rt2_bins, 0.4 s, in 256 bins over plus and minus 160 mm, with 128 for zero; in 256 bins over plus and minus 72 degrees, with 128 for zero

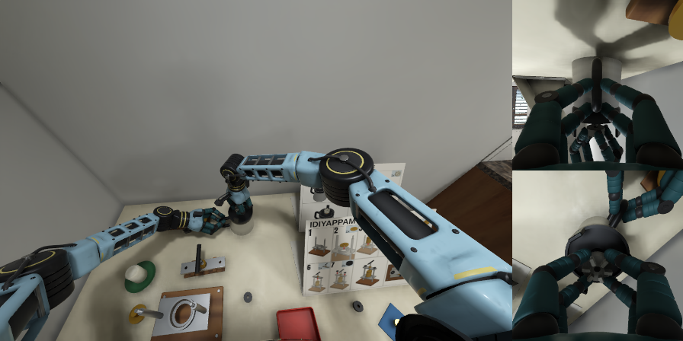R 509 21 145, 0 0 -100, 78 63 0, 15, tips 19 -15 130, 19 16 130, -19 12 129, -19 -13 129. L 497 106 68, 14 -85 -50, 99 16 0, 6, tips 18 10 131, 19 -12 130, -19 -13 130, -19 10 130. Base. Head -6 46. Camera 135 -6 734, 69 -7 -72, -10 -99 0

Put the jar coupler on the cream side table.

0 126 128 149 128 128 127 255 128 127 129 129 130 129 129 129 129 129 127 129 128 129 129 128 128 128 240 129 151 140 127 92 158 128 92 154 127 164 161 128 128 128 128 128
